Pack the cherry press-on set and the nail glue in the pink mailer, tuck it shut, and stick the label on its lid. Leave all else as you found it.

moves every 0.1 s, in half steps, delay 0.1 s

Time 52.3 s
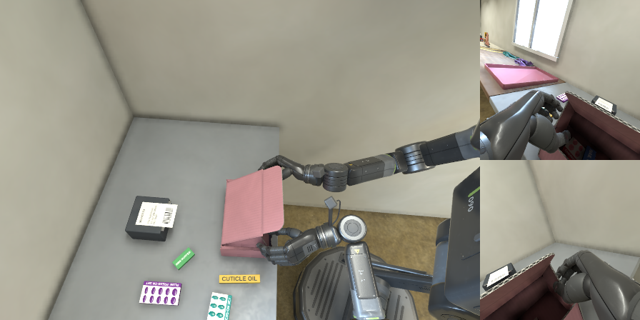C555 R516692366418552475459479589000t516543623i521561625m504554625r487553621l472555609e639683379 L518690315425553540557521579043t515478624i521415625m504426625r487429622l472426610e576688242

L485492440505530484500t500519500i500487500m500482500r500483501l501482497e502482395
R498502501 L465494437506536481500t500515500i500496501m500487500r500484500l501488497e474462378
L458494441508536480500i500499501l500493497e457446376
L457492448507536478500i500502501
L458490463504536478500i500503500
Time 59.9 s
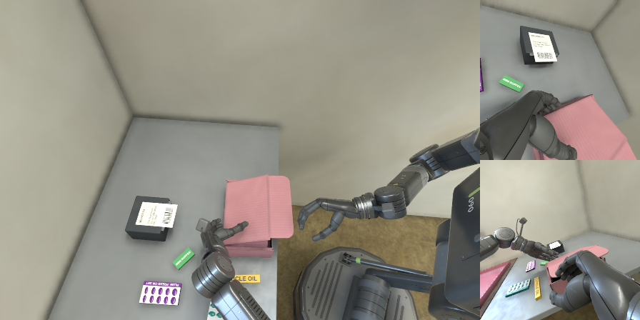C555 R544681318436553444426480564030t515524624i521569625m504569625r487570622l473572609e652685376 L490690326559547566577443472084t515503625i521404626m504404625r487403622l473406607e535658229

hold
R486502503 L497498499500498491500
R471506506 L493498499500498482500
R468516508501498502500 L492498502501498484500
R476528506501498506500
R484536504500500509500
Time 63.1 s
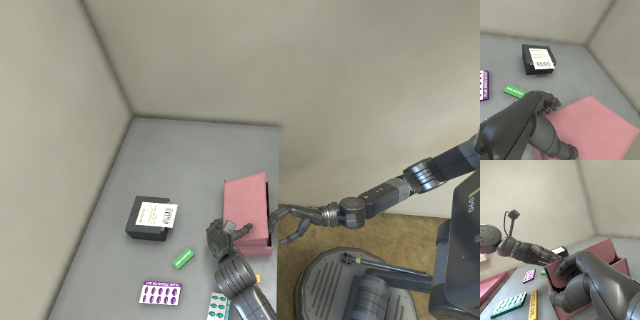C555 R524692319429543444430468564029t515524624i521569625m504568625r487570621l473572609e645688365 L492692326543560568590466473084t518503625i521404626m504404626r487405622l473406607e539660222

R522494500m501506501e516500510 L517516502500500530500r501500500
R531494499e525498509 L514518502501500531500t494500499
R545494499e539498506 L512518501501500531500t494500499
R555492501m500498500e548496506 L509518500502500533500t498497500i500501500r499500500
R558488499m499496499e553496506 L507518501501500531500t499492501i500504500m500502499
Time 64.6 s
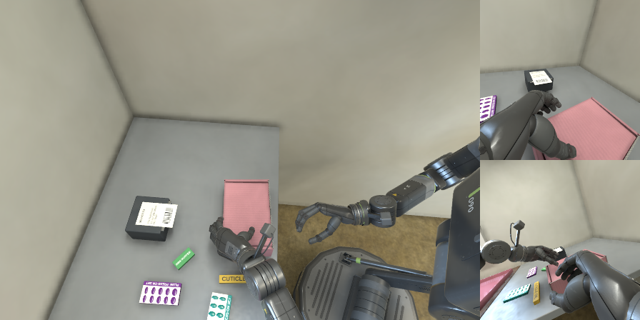C555 R544689318429543444430468564030t515524624i521569625m504569625r487570621l473572609e663686368 L494692326516571568596504473080t515501625i521406626m504406625r487404622l473408608e546665217

hold
hold
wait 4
R499498503 L498500501
hold
hold
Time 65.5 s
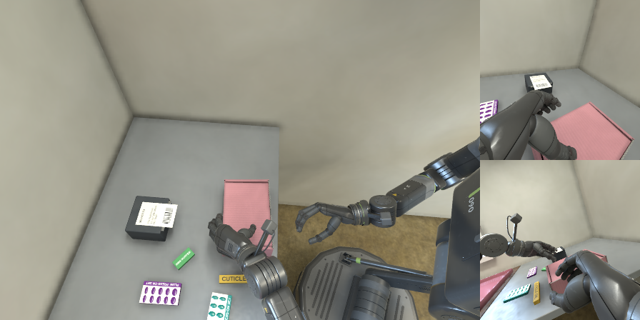C555 R544688318429543444430468564030t515524624i521569625m504569625r487570621l473572609e662686368 L494687326516571568596505473084t515503624i521404626m504403625r487404622l473406608e545664217

hold
L504494498497486499500t500495500i500502500m500503500r500502500l500504502
L505488493496472497500t500490500i500508500m500509500r500508500l500509502
L506484490496462497500t500486500i500511500m500512500r500511500l500512501
L505484488496460497500t500487500i500511500m500512500r500511500l500512500e525532523
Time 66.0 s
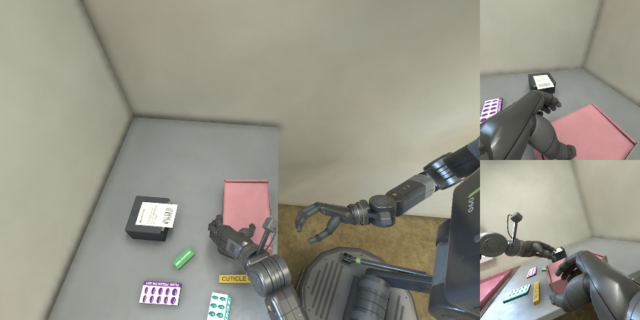C555 R544688318429543444430468564030t515524624i521569625m504569625r487570621l473572609e662686369 L494687325511572569598504481076t515498624i521407626m504407625r487407622l473411609e547667218

L505486488495460496500t500488500i500511500m500512500r500512500l499510500
L503484489497460495500t500489500i500511500m500512500r500512500l499511500
L504484491497462495500t500491500i500512500m500512500r500512500l500511500
L504484491496464497500t500491500i500513500m500512500r500512500l500510500
L502490495497476499500t500491500i500513500m500512500r500512500l500505500
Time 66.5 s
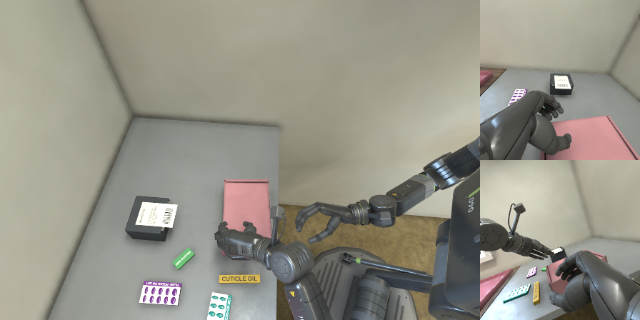C555 R544688318429543444430468564030t515524624i521569625m504569625r487570621l473572609e662687369 L494683322490574567599500514038t515480624i521426626m504427625r487426622l472430609e553674225

Lt500491500i500506500m500505500r500506500l500503500
Lt500497500i500504499m500504500r500504500
Lt500497500i500502500
Li500503500m500501500
Lt500499500i500501500m500501500 B500501505
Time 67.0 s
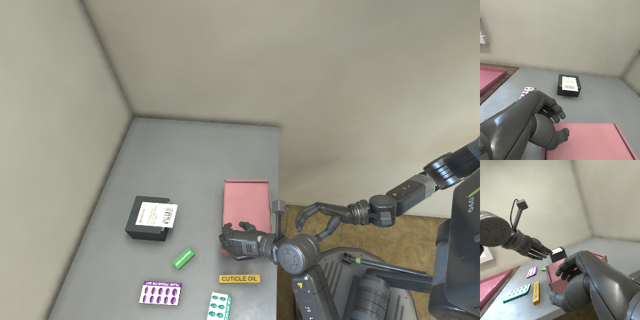C555 R544688318429543444430468564030t515524624i521569625m504569625r487570621l473572609e662687369 L494682321484574565597500524017t515470624i521438625m504438625r487437622l473436609e555676228

Lt500496499i500502499m500502500 B500505519
Lt500499500i500499500m500501500 B501510538
B501513551
L498500496m500499500 B502514554
B501512546
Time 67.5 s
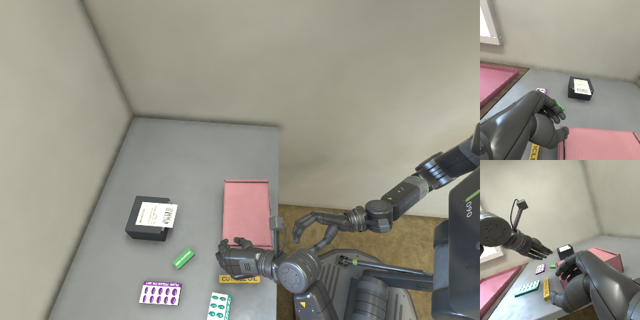C555 R540688308434542438425468557030t515524624i521569625m504569625r487570621l473572609e654687369 L491682306478574563594500533014t515468624i521439625m504439625r487438622l473436609e559676219

B501507530
hold
hold
hold
hold
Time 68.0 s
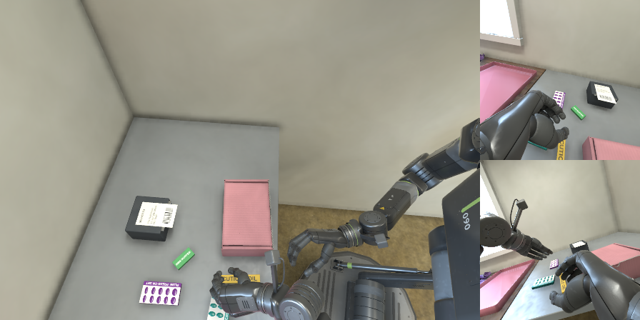C555 R537688297440543432420468550030t515524624i521569625m504569625r487570621l473572609e645686368 L488682291472574561591500541015t515468624i521439625m504439625r487438622l473436609e564676210

hold
hold
hold
hold
R458500520514500502500
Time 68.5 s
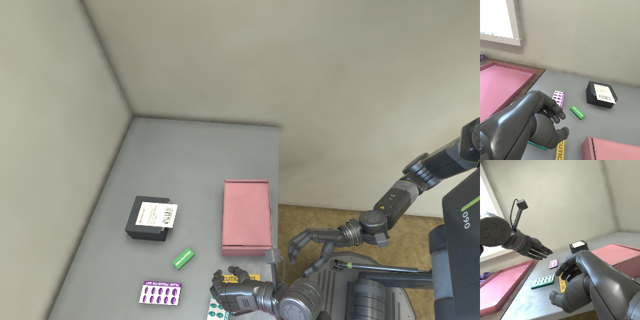C555 R537688297440543432420468550030t515524624i521569625m504569625r487570621l473572609e645687368 L488682291472574561591500541015t515468624i521439625m504439625r487438622l473436609e564676210

R417500539530500502500
R386498553540500504500e377478553
R386500553542500503500e379468550
R386498553542500503500e387464539
R386494549540502504500e393460524
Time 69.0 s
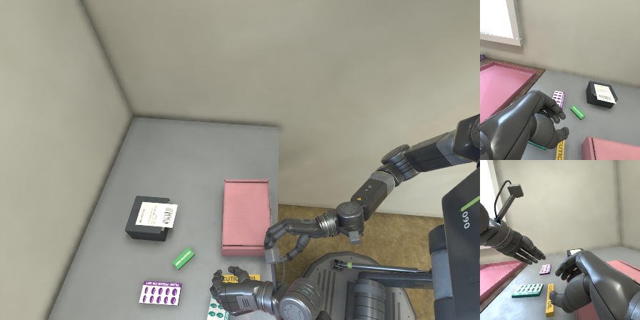C555 R519689306439556443420456541030t515524624i521569625m504569625r487570621l473572609e625683376 L488682291472574561591500541015t515468624i521439625m504439625r487438622l473436609e564676210

R388492545539502502500e397458515
R387490543539504502500e400454507
R387492543539504502500e405454500
R387492543538506503500e409452491
R389494547538506503500
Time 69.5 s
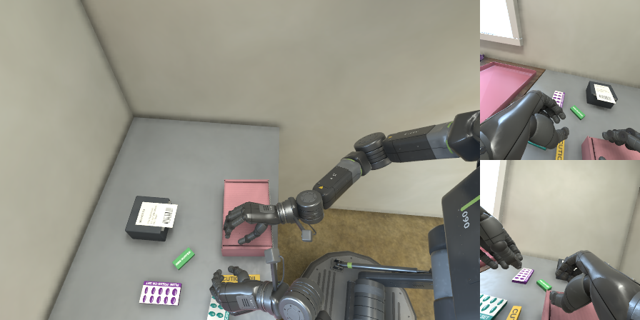C555 R491689318437570465422443526030t515524624i521569625m504569625r487570621l473572609e601673379 L488682291472574561591500541015t515468624i521439625m504439625r487438622l473436609e564676210

R388494550537506501500
R394498551536508499500
R393500554534508500500e423448461
R398508551532508501500
R405518547528506501500
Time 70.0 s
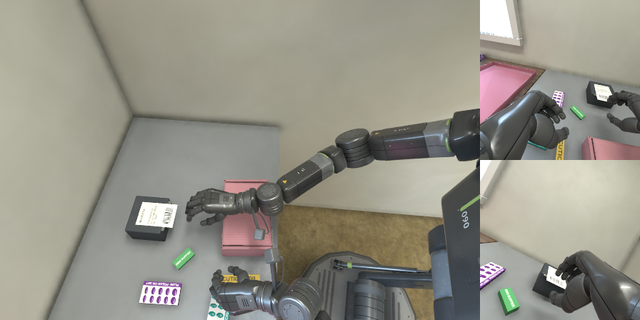C555 R464689330436576491423437511030t515524624i521569625m504569625r487570621l473572609e581661373 L488682291472574561591500541015t515468624i521439625m504439625r487438622l473436609e564676210

R430542530518504500500
R457560513509502500500e465486417
R485552501e481494442
hold
hold
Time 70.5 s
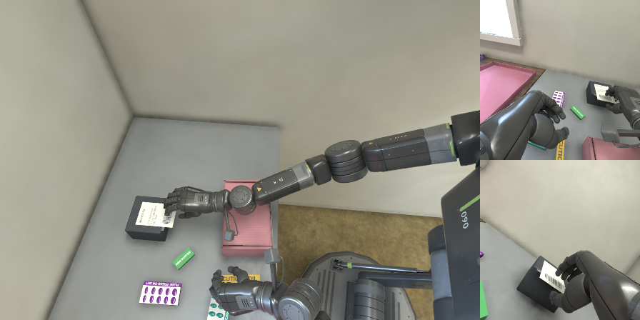C555 R448698338436576504424436504030t515524624i521569625m504569625r487570621l473572609e570655356 L488682291472574561591500541015t515468624i521439625m504439625r487438622l473436609e564676210

hold
hold
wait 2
R504498500
hold
hold
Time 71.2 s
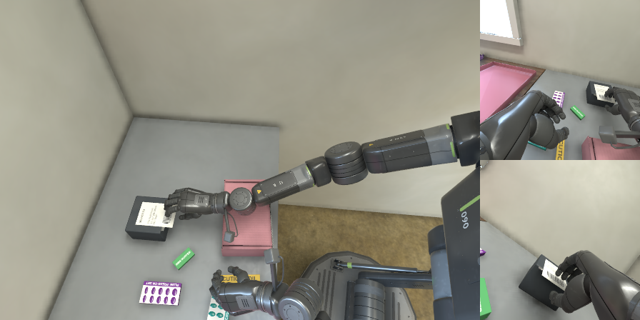C555 R448699337435576504424435505030t515524624i521569625m504569625r487570621l473572609e570655355 L488682291472574561591500541015t515468624i521439625m504439625r487438622l473436609e564676210

R504496500
hold
hold
R489498501500502500500t500505500i500495500m500496500r500495500l500495500
R476498501500504500500e469462449
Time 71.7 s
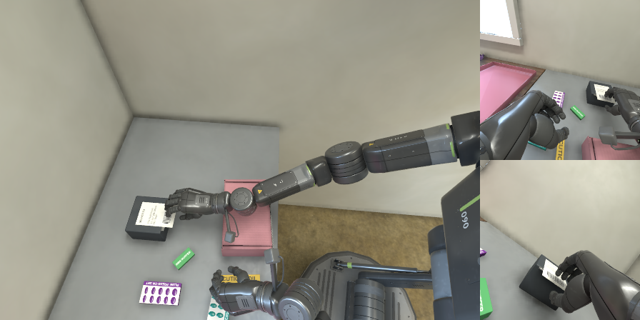C555 R448699337436576504424435505030t515524624i521569625m504569625r487570621l473572609e570655356 L488682291472574561591500541015t515468624i521439625m504439625r487438622l473436609e564676210

R471496497t500505500i500495500m500496500r500495500l500495500
R478490500t500504500i500495500m500495500r500495500l500495500
R488488502500502500500t500504500i500495500r500495500l500495500
R494482505t500504500i500495500m500495500r500495500l500496500
R497484504t500504500i500495500m500495500r500495500l500496500
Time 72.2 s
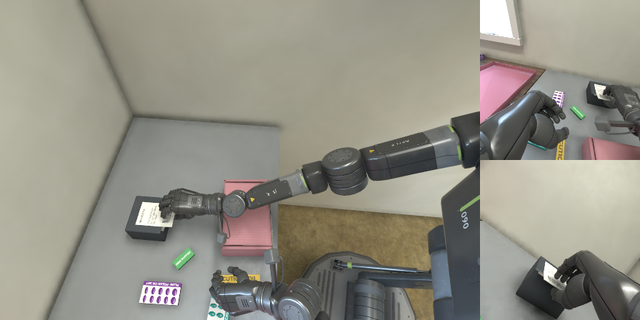C555 R443698337436576505424436506015t515531624i521561625m504562625r487561621l473564609e563646343 L488682291472574561591500541015t515468624i521439625m504439625r487438622l473436609e564676210

R499486503t500504500i500495500m500495500r500495500l500496500
R500488500t500505500i500494500m500495500r500495500l500496500
R503488501t500505500i500494500m500495500r500495500l500496500
R503492501t500505500m500495500r500496500l500496500
Rt500505500m500496500r500497500l500496500
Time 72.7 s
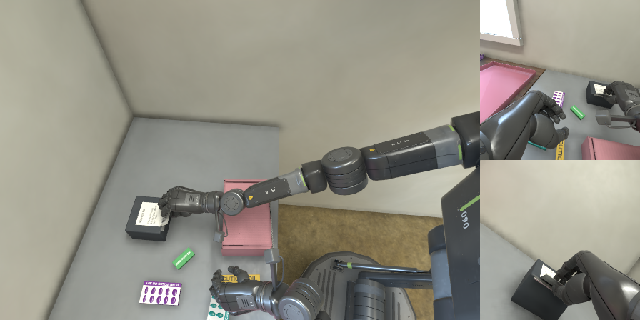C555 R442695337436576505424435506001t515538625i521553626m504555625r487554622l473558609e563645344 L488682291472574561591500541015t515468624i521439625m504439625r487438622l473436609e564676210

Rt500502499i500497499m501500500r500495500l500493500
Rt500507497i499494498m501499499r500496499l500494500
Rt501511495i499493497m500498498r501497499
Rt501513495
R503494501m500498499
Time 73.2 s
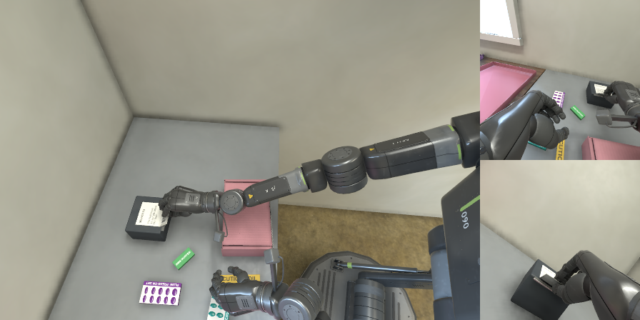C555 R442695337436576506424435506000t516539624i521551626m504552625r487550622l473550609e563646344 L488682291472574561591500541015t515468624i521439625m504439625r487438622l473436609e564676210

R501488502i499493497e497494511
R497474504e496492527
R495456507500498504500e499490546
R501434515500496513500i500493498e508496579
R513420525503492523500t501510497e520502602
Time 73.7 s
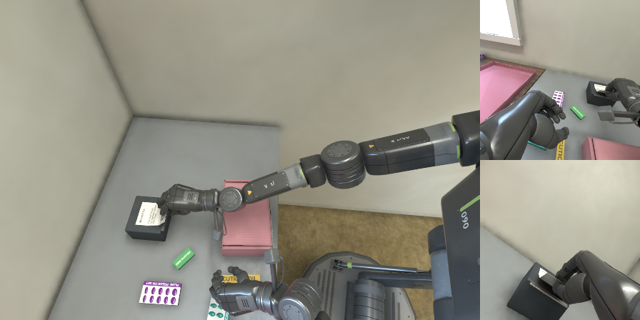C555 R441691338435576505424435506000t516540624i520551625m504552625r488549621l473549609e563645349 L488682291472574561591500541015t515468624i521439625m504439625r487438622l473436609e564676210

R524414528505488531500e528506605
R526414527506488533500e528504587
R517442516503492523500
R508470507
hold
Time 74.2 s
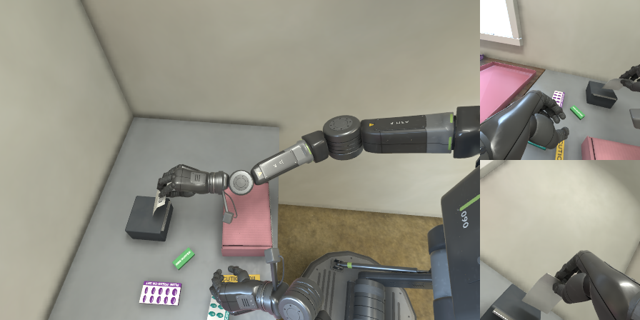C555 R444673343420560503440420499000t515541624i521551626m504552625r488549621l473549609e568645370 L488682291472574561591500541015t515468624i521439625m504439625r487438622l473436609e564676210

hold
hold
R533492532493490504500 L510498540500506500500
R567488562488482507500 L519498578500512500500
R597494573486480507500e586518620 L524496607500518500500
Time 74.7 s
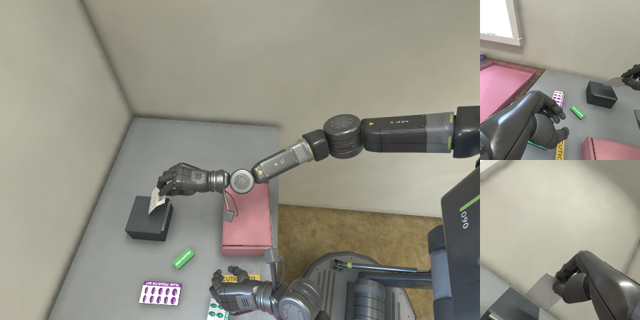C555 R445672344419559500441419498000t515541624i521551626m504552625r488549621l473549609e569645373 L488682292473574561591500541015t515468624i521439625m504439625r487438622l473436609e564677211

R608500547490484507500e588516603 L525496609498518501500
R613508509494490505500e582516579 L523496603501518502500
R612514482e575518562 L521498593500516500500
R615514465500502500500e567514546 L515496562
R614514458504508498500e559514535 L507498526500504500500
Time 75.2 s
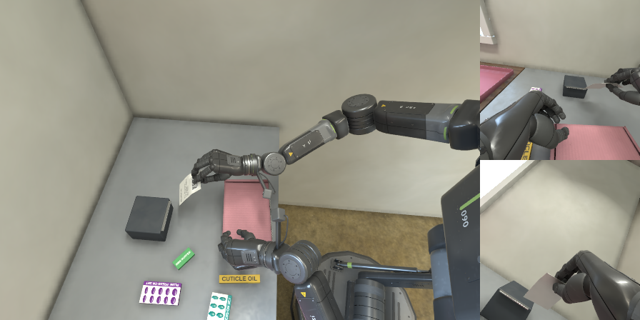C555 R469673352417555487445416498000t515541624i521551626m504552625r488549621l473549609e589650396 L494682318482574564596500527015t515468624i521439625m504439625r487438622l473436609e560678228

R612510455505512497500e549514524
R610512451507514496500m500496498e541520514
R601516456507514496500e535524506 L501498497
R586526462505512497500e530528498
R564538475504506498500
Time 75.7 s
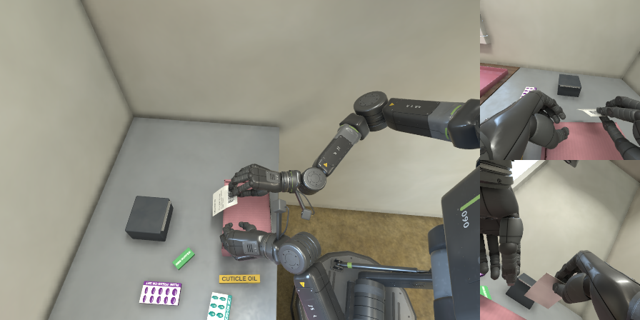C555 R495676343418557497443418500000t515540624i521551626m504552625r488549621l473549609e601654402 L494682321483574565597500525015t515468624i521439625m504439625r487438622l473436609e559678231

R545546487 L502498504
R538544498 L502506530
R536542499 L501514563e484490542
R536540499 L503518582e473482552
R531540499 L501518583e477482559
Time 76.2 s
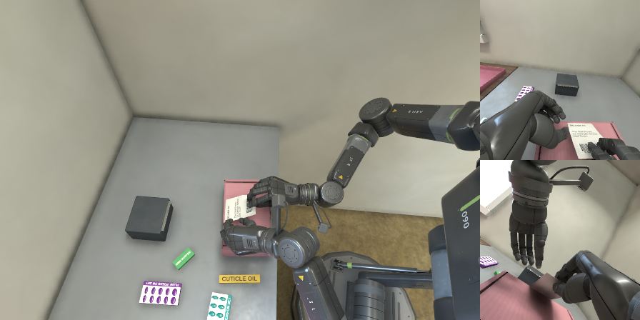C555 R507686340418557500443418500000t515540624i521551626m504552625r488549621l473549609e608659401 L495684327483574565597500525015t515468624i521439625m504439625r487438622l473436609e558677235

R527536499 L502520580e491490565
R521530498 L501520576
R513518500 L502524555
L502528530
L503530510
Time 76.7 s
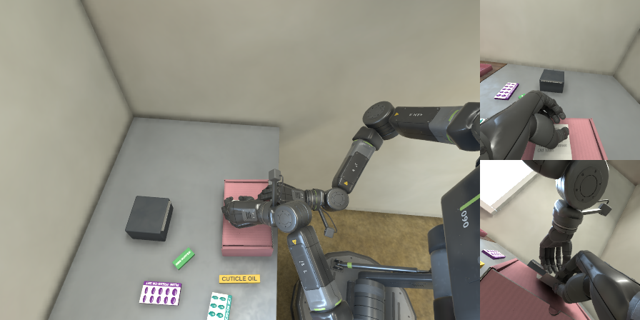C555 R513694340418557500443418501000t515540624i521551626m504552625r488549621l473549609e612662400 L495689346483575564597500525015t515468624i521439625m504439625r487438622l473436609e556674250

L504528503
L502518499
hold
R501498497
hold
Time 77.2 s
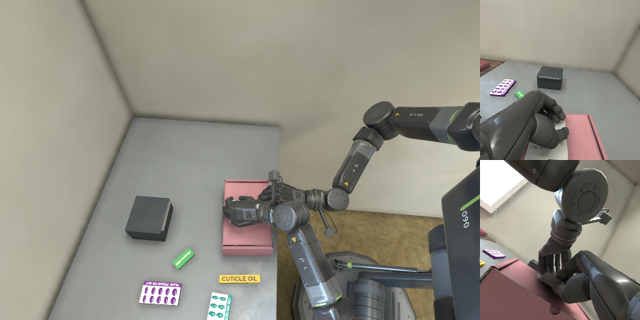C555 R513694340418557500443418500000t515540624i521551626m504552625r488549621l473549609e612662400 L495694347483574565597501525015t515468624i521439625m504439625r488438622l473437609e557675251

hold
Ll499499500
hold
R498498496
hold
hold
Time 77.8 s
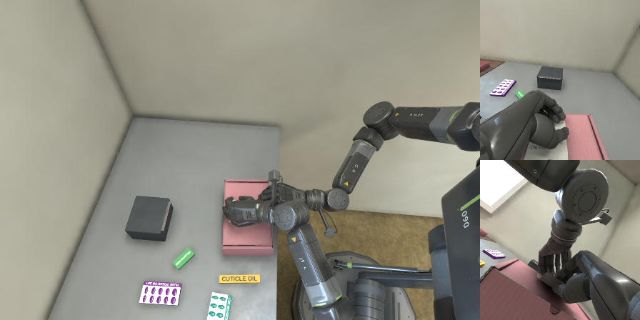C555 R513695340418557500443418500000t515540624i521551626m504552625r488549621l473549609e612662400 L495694347483575564597501525015t515468624i521439625m504439625r488439621l473436609e557675251

Ll498499500
hold
Lr499499500
Rt500505498i499496498m500498499
Rt499500500i500499500m500501500
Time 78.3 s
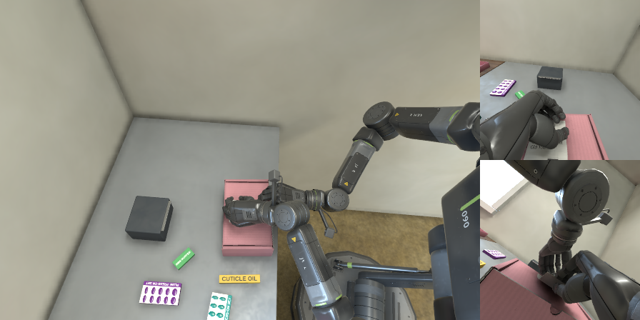C555 R513694340418557500443418500000t515540624i521551626m504552625r488549621l473549609e611662400 L495694347483575564597501525015t515468624i521439625m504439625r488439621l473436609e557675251

Rt500499500i500501500r500501500l500501500
Rt500498500i500502500m500502500r500502500l500502500 Lr500498501
Rt500498500i500503500m500503500r500503500l500503500
Rt500498500i500507501m500503500r500504500l500504500
Rt500492500i500514500m500508500r500513501l499511500
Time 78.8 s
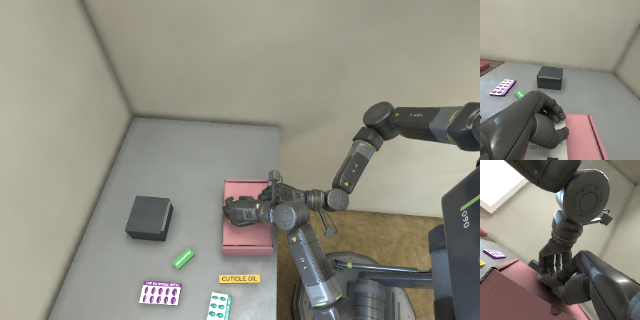C555 R513694340418557500443418500000t515537624i521551626m504554625r488550621l473551609e611662400 L495694347483575564597501525015t515468624i521439625m504439625r488438621l473436609e557675251

Rt500490499i500514500m500508500r500511500l500509500
Rt500490500i500508499m500506501r500508500l500507500
Rt500493500r500503500l500506500 Ll498500501
hold
Rt499498500 Lr499498502
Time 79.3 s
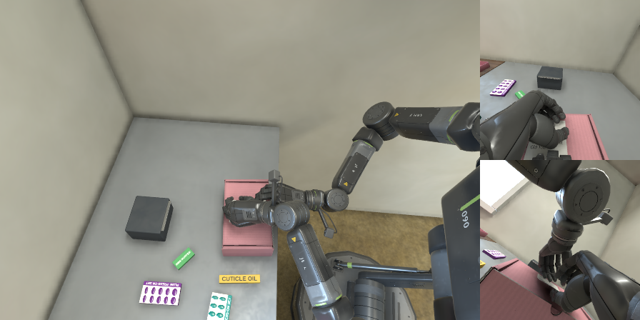C555 R513694340418557500443418500022t515526624i521564626m504563625r488563622l473563609e611662400 L495694347483575564597501525015t515468624i521439625m504439625r488439621l473436609e557675251

hold
Rt499499500i500500499
R504498498t499500500
Rt499501500 Ll498499500
R512496498t500503500
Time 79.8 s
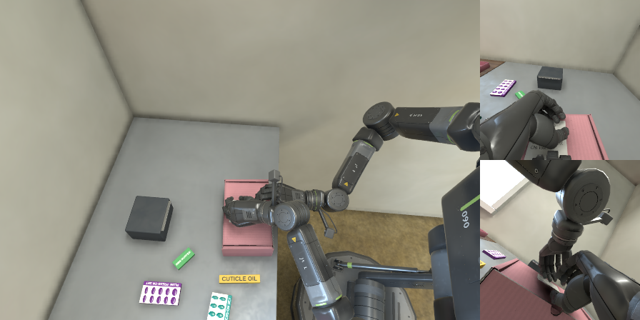C555 R513694340418557500443418500023t515525624i521563625m504563626r488563622l473566609e611662400 L495694347483575564597501525015t515468624i521439625m504439625r487439622l473436610e557675251

R527496499t501504500 Lr500497501
R540496499t501504500e520494512
R545498499
R545496499 Lr500497500l498500500
R544498497
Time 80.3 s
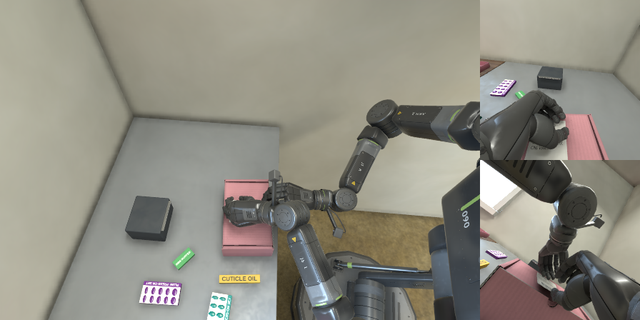C555 R520694340418557500443418500018t515530624i521564625m504563626r488563622l473566609e615661402 L495694347483575564597501525015t515468624i521439625m504439625r488438622l473436609e557675251

R535496498
Ll497500500
hold
Lr499499501
Ll496501500
hold
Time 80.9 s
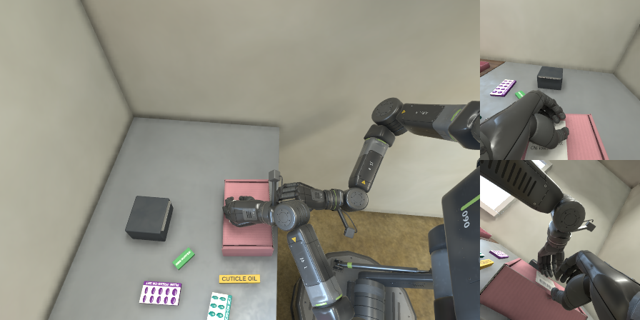C555 R526693340418557500443418500018t515531624i521564625m504563626r488563622l473566609e619661404 L495694347483575564597501525015t515468624i521439625m504439625r487437622l472436609e557675251

Lr500499501
hold
R500500500
hold
Lr500499500
Ll496501500
hold
R502498499500502500500t500496500i500503500m500504499r499504500l500504500 L502504499
R515494508500508500500t500491500i500509500m500509499r499510500l500509500 L502494499
R531490516500516500500t500486500i500514500m500513500r500513500l500514500 L504482498l495501500
R541486522500520500500t500483500i500516500m500515500r500517500l500515500 L510474497r500501500l495501500
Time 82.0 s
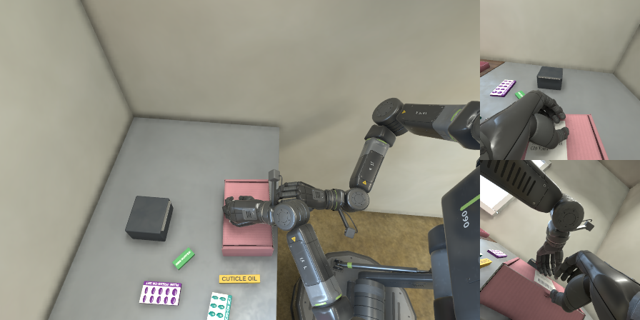C555 R528693341418557503443418502030t515525624i521570625m504569625r487570622l473572609e620662403 L495693347483575564597501525015t515468624i521439625m504439625r488437622l470437609e557675251

R540482524500522500500t500482500i500517500m500516500r500516500l500516499e520502503 L520472499l500499500
R535478529500522500500t500482500i500517500m500518500r500516500l500515498e518498504 L540482499l503499500
R530474532502522499500t500488500i500511500r500511500e517496507 L555494498l504499500
R528472537502522499500t500494500e520494508 L553508497
R528470540500522500500 L538518498l502499500
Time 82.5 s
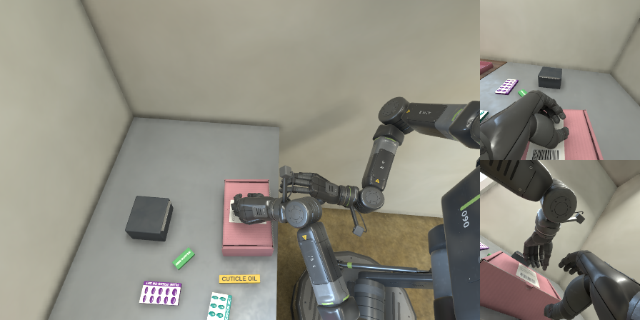C555 R537689349420558517444418512078t515500624i521594625m504593625r487593622l472595607e626662405 L503690347483574565597500525015t515468624i521439625m504439625r488438622l471437609e559677251

R526468541501522502500l500501500 L517526498
R523468540501522502500 L506528499e505504493
R523466540500522500500 L499520498
R522468538500522500500
R516480526 L499494498
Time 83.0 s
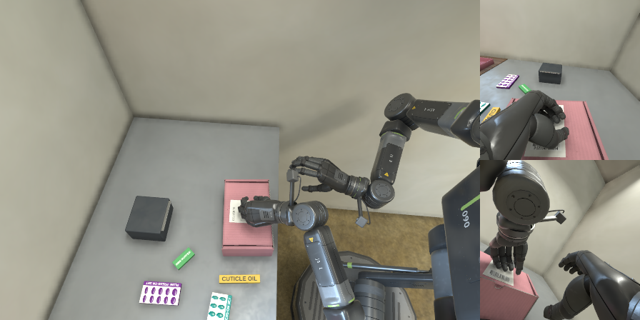C555 R543681360424557531447418522080t515499624i521594625m504594625r487594622l473595607e630660407 L506694347483574565597501525015t515468624i521439625m504439625r488439621l473436609e562679249

L501482497
L505472497
L514472497
L532482497
L548494497
